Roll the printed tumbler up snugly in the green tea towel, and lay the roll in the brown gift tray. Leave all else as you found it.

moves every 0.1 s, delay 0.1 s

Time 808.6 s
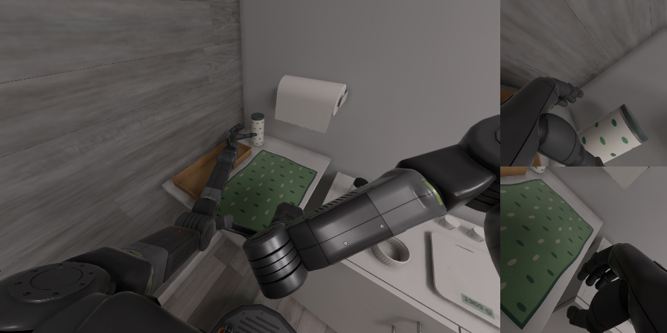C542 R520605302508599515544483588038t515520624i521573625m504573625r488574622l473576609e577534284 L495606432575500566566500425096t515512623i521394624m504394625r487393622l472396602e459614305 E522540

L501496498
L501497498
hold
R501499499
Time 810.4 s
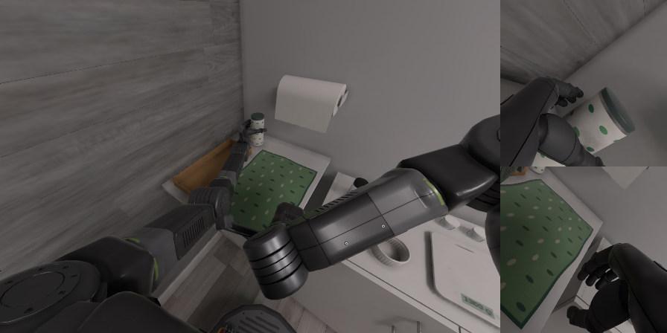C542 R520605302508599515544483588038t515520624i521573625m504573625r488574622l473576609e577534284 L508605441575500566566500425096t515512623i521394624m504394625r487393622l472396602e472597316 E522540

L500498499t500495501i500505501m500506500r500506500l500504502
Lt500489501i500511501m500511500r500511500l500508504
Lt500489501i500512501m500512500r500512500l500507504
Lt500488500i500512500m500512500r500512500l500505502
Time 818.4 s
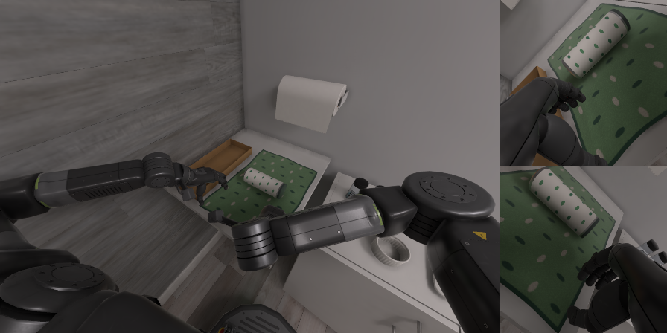C542 R512619308504600507545492589038t515520624i521573625m504573625r488574622l473576609e576560288 L466618342505600505428507431085t515503625i521404626m504404625r487403622l473405607e378560287 E522540

hold
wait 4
L501500500
hold
hold
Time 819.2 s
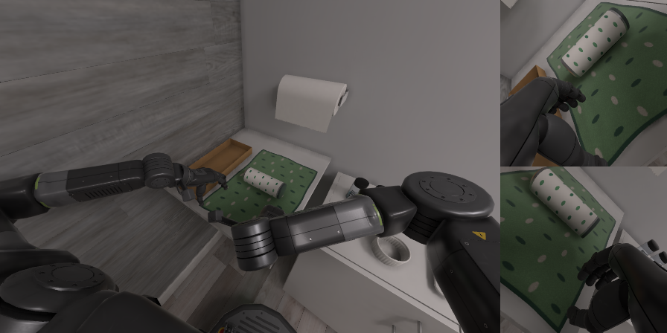C542 R512618308504600507545492589038t515520624i521573625m504573625r488574622l473576609e576560288 L466619342505600505428507431085t515503625i521404626m504404625r487403622l473405607e378560287 E522540

hold
R500504499498501501500e500508499 L501504499499500501500t500498500i500501500m500502500r500502500l500503501
R500509499497501502500e501515498 L501509498498501502500t500492500i500506500m500508500r500508500l500508502
R500512499497500502500e502519497 L500512498498501502500t500489500i500510500m500512500r500511500l499512502
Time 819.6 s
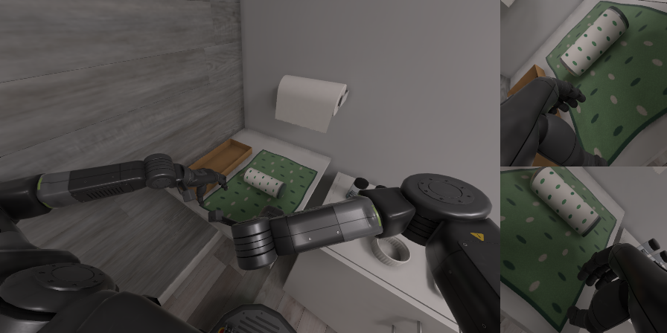C542 R511620308503600505546495589038t515520624i521573625m504573625r488574622l473576609e577563287 L466621342504600504427506432079t515500625i521406626m504407625r487407622l473411609e378562288 E522540

R500513499498500501500e501518497 L500512499498500502500t500489500i500510500m500512500r500511500l499511500
R499512498498500501500e500514498 L501512499498500502500t500490500i500509500m500512500r500512500
R499512498497500502500 L501512499498501503500t500490500i500510500m500511500r500512500l500501499
R499511499 L500511499t500490500i500510500m500505500r500505500l500503500
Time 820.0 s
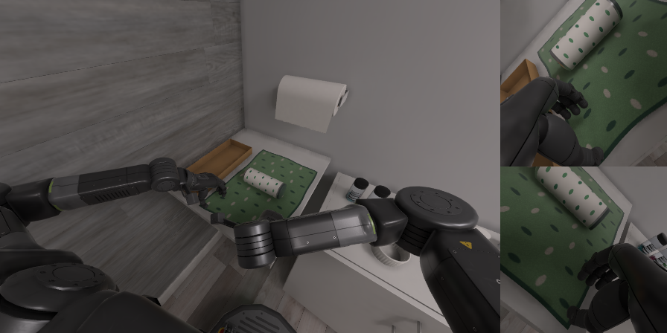C542 R511626307501600501546499589038t515520624i521573625m504573625r488574622l473576609e578569286 L466626341501600501427501432051t515487625i521419626m504423626r487422622l473421609e379565289 E522540

R500510499499501501500 L500508499499500501500t500497500i500505500m500504500r500504500
R500509499 L501508499t500497500i500504500
R501507499 L501507499t500498499i500503499
R501504500 Lt500491498i500507498m500503499
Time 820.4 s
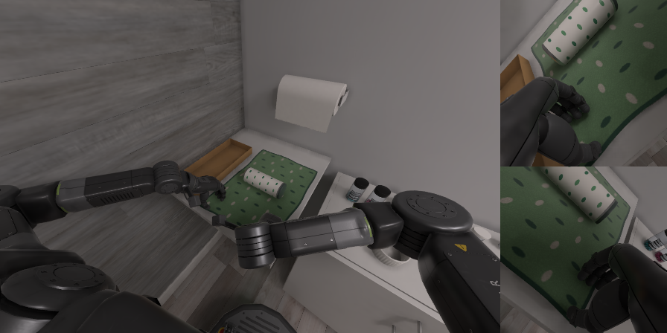C542 R510629307500600500546500589038t515520624i521573625m504573625r488574622l473576609e577571286 L466630341500600500427500432040t515481624i521426626m504426626r487426622l473424609e380567289 E522540

Lt500499500i500501500m500501500
Lm500499500
Li500497501m500499500
hold
L501500499
R501501499 L501501499
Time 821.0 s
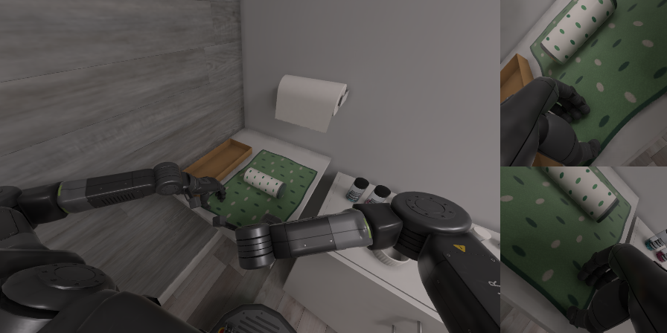C542 R511630307500600500547500589038t515520624i521573625m504573625r488574622l473576609e577571286 L466630341500600500427500432038t515480624i521427626m504427625r487426622l473424609e380567289 E522540

R501502499 L501502499
R501502499 L500503500
R501503499499500500500
Rt499500500 L500502499
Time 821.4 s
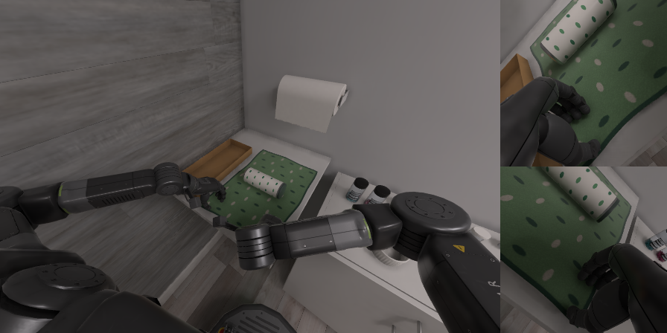C542 R511630307500600500547500588038t515520624i521573625m504573625r488574622l473576609e577571286 L466630342500600500427500432038t515480624i521427626m504427625r487426622l473424609e380568290 E522540

Rm500501500
R501502499
Rt499500501 L501502500i500500499
Lt499501500
Rm500500501
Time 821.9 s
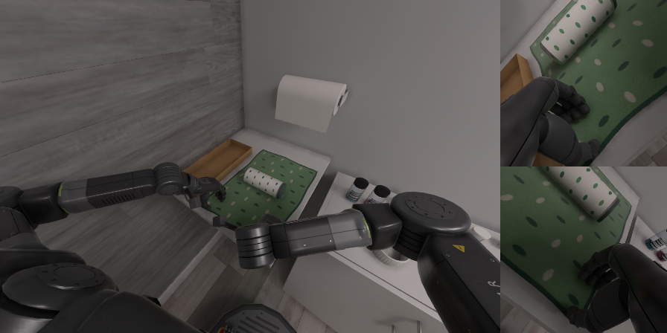C542 R510630307500600500547500588038t515521625i521574625m504574625r488574622l473576609e577571286 L466630341500600500427500432038t515480624i521427625m504427625r487426622l473424609e380568290 E522540

R501502500t500503500i500498500m500498500r500497500l500497500 Lt500497500i500502500m500502500r500503500l500502500
R502502502t500506500i500495500m500495500r500495500l500495500 L502502501t500496500i500503500m500504500r500506500l500505500
R503502503m500495500r500495500l500495500 L503502503m500504500
R504502504t500506499i500495500m500495500r500495500l500495500 L505502504t500495500i500503500m500504500r500506500l500505500
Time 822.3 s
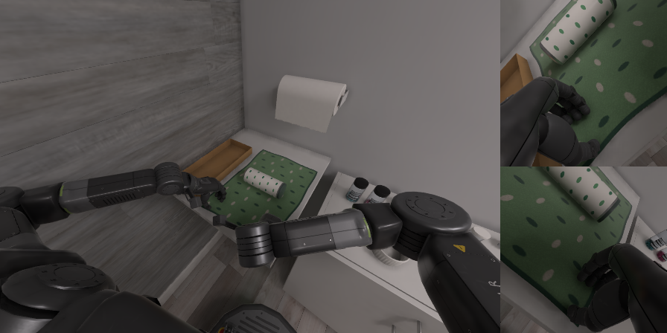C542 R511630308500600499547501589031t515524625i521570625m504570625r488570622l472571609e578571286 L466630342500600500427500432034t515479624i521429625m504430625r487431622l473428609e380569290 E522540

R504502505t500506499i500495500m500495500r500495500l500495500 L505502504i500503501m500504500r500506500l500505500
R504502506i500495500m500495500r500495500l500495500 L506502504t500495500m500504500r500506500l500505500
R504502506i500496500m500495500r500495500l500495500 L505502504t501495500i500504500m500504500r500506500l500505500
R504502505t500503500i500496500m500496500r500495500l500495500 L505502504t501494500i500505500m500504500r500506500l500505500
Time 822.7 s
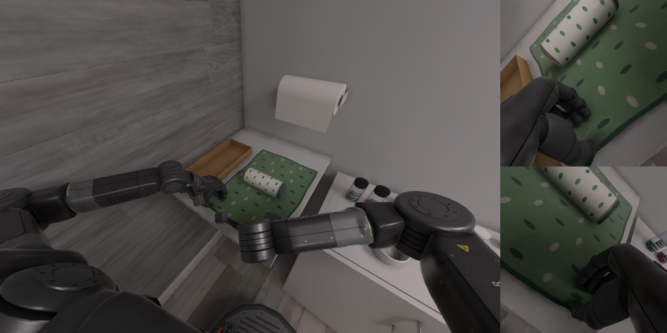C542 R512630310500600499546501589019t515529624i521563625m504563625r488564622l472565609e578570286 L468630343500600500427500432026t515476625i521434625m504435625r487439622l473434609e382571291 E522540

R504502505i500497500m500496500r500495500l500495500 L505502504t500494500i500505500m500504500r500506500l500505500
R504502504t500503500i500497500m500496500r500495500l500495500 Lt500494500i500505500m500504500r500506500l500505500
Rt500504500i500497500m500496500r500495500l500495500 L502502502t500494500i500505500m500504500r500506500l500505500
Rt500504500m500496500r500494500l500495500 Lt501493499i500505500m500504500r500506499l500505500
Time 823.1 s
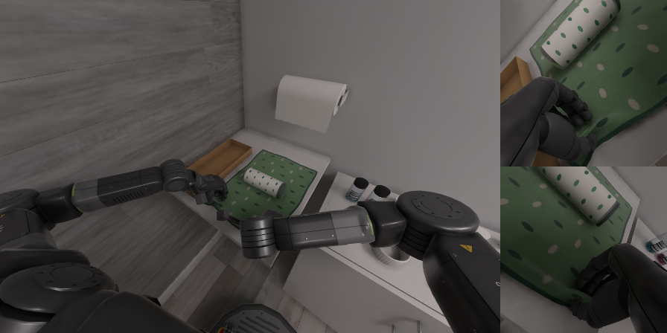C542 R512630311500600499546501589012t515531624i521558625m504557625r488557622l472559609e579570286 L469630344500600500427500432015t515471625i521440625m504440625r487446622l473441609e383573292 E522540

Rt500505500i500497500m500496500r500494500l500495500 Lt500493499i500505500m500505500r500506499l500505500
Rt500505500m500496500r500494500l501495500 Lt500493500i500505500m500505500r500505500l500505500
Rt500506500i500497500m500496500r500494500l501494500 L501501500i500505500m500505500l500506500
Rt501506500i500497500m500496500 Lt500495500i500506500m500505500l500505500
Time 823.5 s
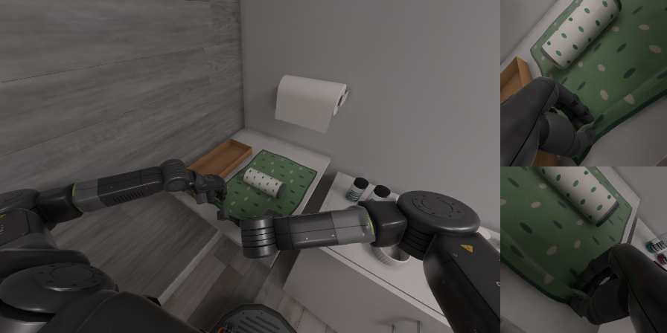C542 R512630311500600499546501589004t514535625i521555625m504553625r487550622l472552609e579570286 L469630345500600500427500432004t515464625i521445626m504446625r487453622l472447610e383573292 E522540

R502502500t501506500i500497501m500495501l500497500 Lt500493499i500507499m500505500
Rt501507499i500496500m500495500 Lt500492499i500508498m500505500
Rt500508500i500495500 Lt500495500i499504499m500501500
Rt500503499i500494498m500499499 Lt502482494i498511496m500504498
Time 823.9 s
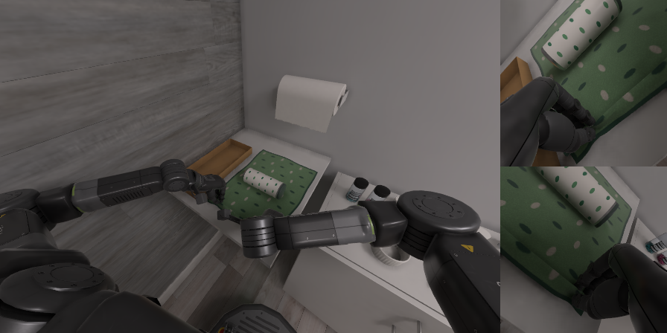C542 R512630311500600499547501589000t515538626i521553626m504549626r488547622l472549609e579570286 L469630345500600500427500432000t514462626i522449626m504450626r487453622l472451609e383573292 E522540

R502499500t501514495i500493498m500495498 L501498501t504468485i497518492m501508495
R505489502502499499500t503528488i499485494m501491496 L501489504501500499500t506461479i497524489m501511494
R508477505504499498500t505540479i498479490m501488493 L504477509503500498500
R512469510505499497500t504540479m501488493e504465503 L508470513505500497500m501511494
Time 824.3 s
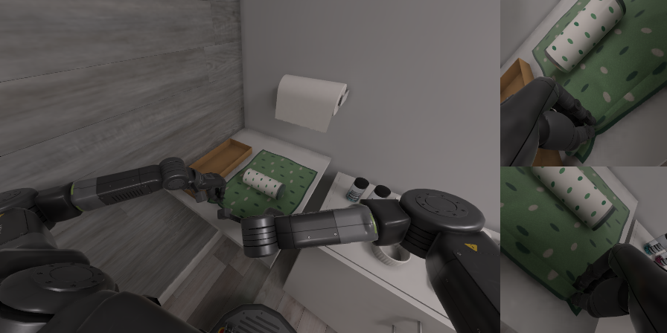C542 R514626312501600502546498589000t517540625i523551626m505548626r488547622l472549609e580567285 L470626346502600501427502432000t514460625i523449626m503451625r487453622l472451609e382572292 E522540

R514469512505500497500m500488493e505463502 L510469515505500496500t506462479
R513474513505500497500 L510475515504500496500
R510482510503500498500t504538479 L508482512503500497500
R507490505 L504490507
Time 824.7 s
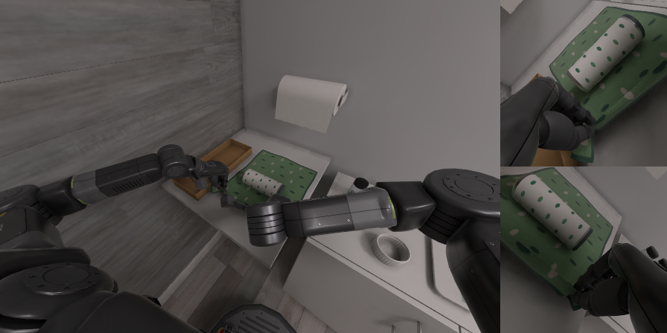C542 R518616318504600508545491589000t516541625i520552626m504548626r488547622l472549609e582556286 L474616352507600506427510433000t514459625i523448626m503451625r487453622l472451609e384573294 E522540

hold
hold
hold
hold
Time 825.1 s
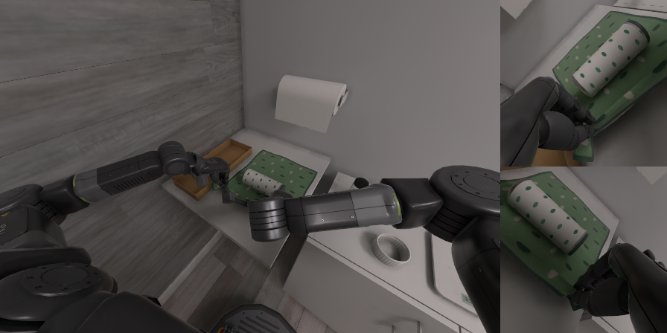C542 R519615318504600508545491589000t516541625i520552626m504548626r488547622l472549609e583555286 L474615352508599507427510433000t515459625i523448626m503451625r487453622l472451609e385573295 E522540

hold
Lt505463480
hold
hold
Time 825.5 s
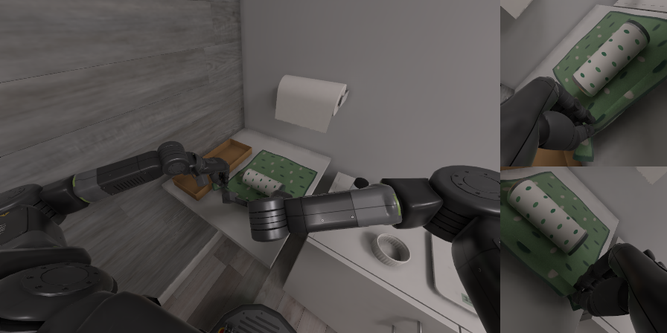C542 R519615318504600508545490589000t516541625i520552626m504548626r488547622l472549609e583555286 L474615352508599507427510433000t515458624i523448626m503451625r487453622l472451609e385573295 E522540

hold
hold
hold
R503499500 L501499502
R509494508502500499500 L506493509501500500500
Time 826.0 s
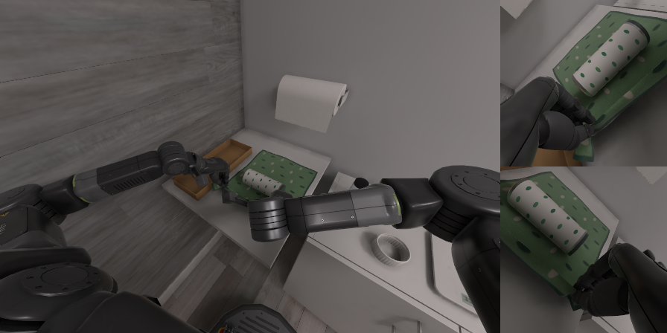C542 R519615318504600508545490589000t516541625i520552626m504548626r488547622l472549609e583555285 L474615352508599507427510433000t515458624i523447626m503451625r487453622l472451609e385573295 E522540

R516488517503500499500 L513487519502500498500
R524483527503501498500 L521482529503500498500
R528481533503501498500 L526481535503500498500
R532484537501500499500 L529483539
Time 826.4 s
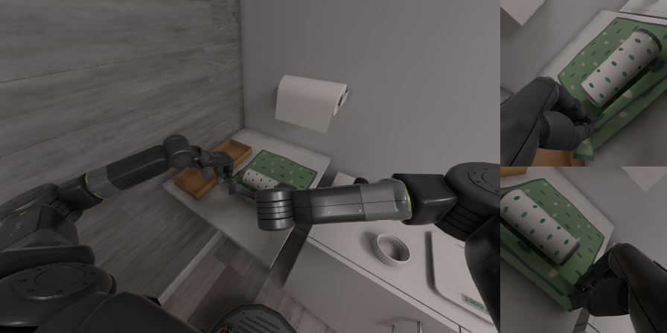C542 R525610327506599512545487588000t516541625i520552626m504548626r488547622l472549609e588550283 L481610360510599509427514433000t515458624i523447626m503451625r487453622l472451609e394580303 E522540

R533489539499500501500 L530489540500500501500
R533494540497500502500 L531495541498500503500
R533499539495500502500 L530499541496500505500
R531508536493500504500 L528507538495499507500
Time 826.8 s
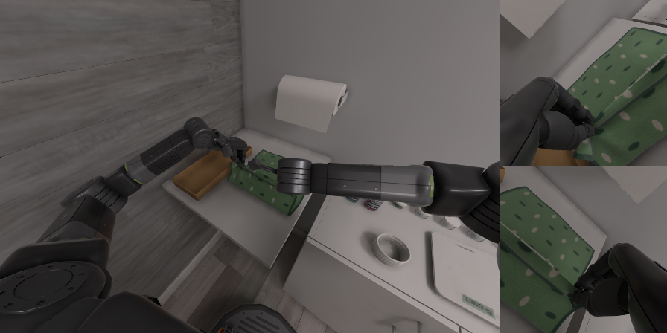C542 R537607342505599509545489589000t516541625i520552626m504548626r488547622l472549609e594548280 L493607376509599507427511433000t515458624i523447626m503451625r487453622l472451609e412585316 E522540

R528516532492500505500 L525515533494499508500
R524522527490500505500 L521522528494500509500
R519526521490500505500 L516525522493500509500
R511528511491500505500 L508527512494500509500
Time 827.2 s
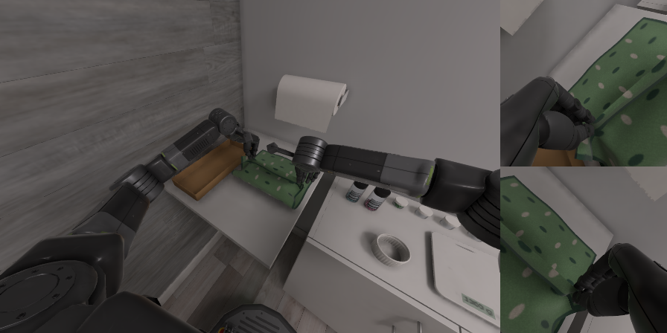C542 R546613354499600496545504589000t516541625i520553626m504548626r488547622l472549609e593553280 L502614388498600497426497433000t515458624i523447626m503451625r487453622l472451609e431584324 E522540

R504528501492500505500 L501527502495500508500
R499524494493500503500 L496523496496500506500
R497520492495501502500 L494519493497500505500
R498513493497501501500 L495512495498500503500
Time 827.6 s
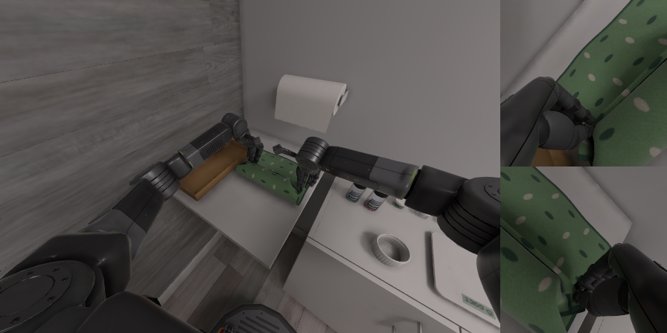C542 R546624355493599486545516588000t516541625i520553626m504548626r488547622l472549609e591559281 L503624389489599489427485433000t515458624i523447626m503451625r487453622l472451609e435585324 E522540

hold
hold
R503500498
hold
R500499499500500500500 L500499499500500500500
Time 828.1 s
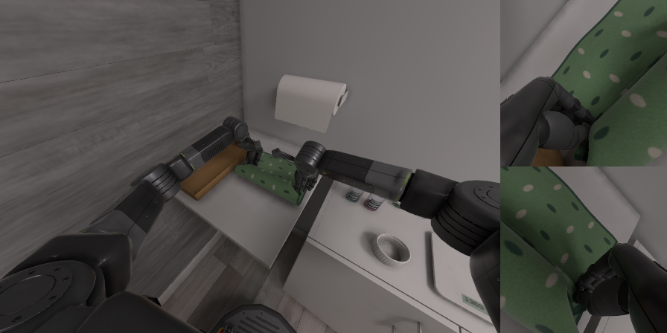C542 R546626354492598484545518588000t516541625i520553626m504548626r488547622l472549609e591559281 L502626388487598488427483434000t515458624i523447626m503451625r487453622l472451609e436585324 E522540

hold
L500499499
R502499498
R501499499
hold
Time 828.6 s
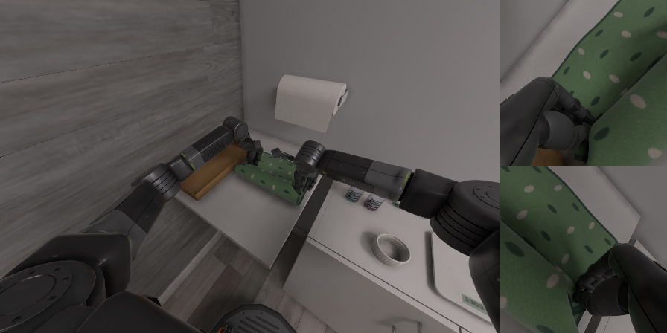C542 R545626355492598484545518588000t516541625i520553626m504548626r488547622l472549609e591559281 L502626388488598488427483434000t515458624i523447626m503451625r487453622l472451609e436585324 E522540

L500499499
R501499498
hold
Rt503532484i499482492m501492495r500502500l499502500 Lt504470484i496521490m502507495r500497500l499498500
Rt501512494i500496497m500505499r500507500l498509501 Lt502489494i498504498m501496499r500492500l499493501
Rt499490499i500511500m499513500r499517500l500520500 Lt500512499i499489499m500484500r500482501l499481501
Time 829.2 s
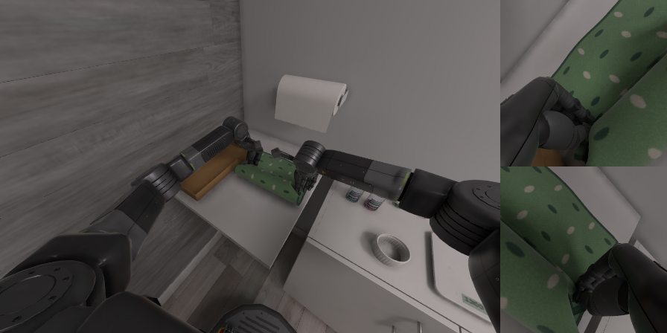C542 R545626355492598484545518588000t516541625i521553626m505549626r488548622l472550609e590559281 L502626388488598488427483434000t515457624i523446627m504450625r487452622l472449609e436585324 E522540

Rt499482500i499515499m499516500r500519500l501519500 Lt500519501i499485499r500482500l500480500
Rt499479500i500516499m500514499 Lt500522502i499484499m500485501l501487499
Rt500489500i500508499m500509499r501507500l501505499 L501498498t500511501i499492499m500493500r500493499l501494499
Rt500497500i500502500r500503500 Lt500503500i499498500
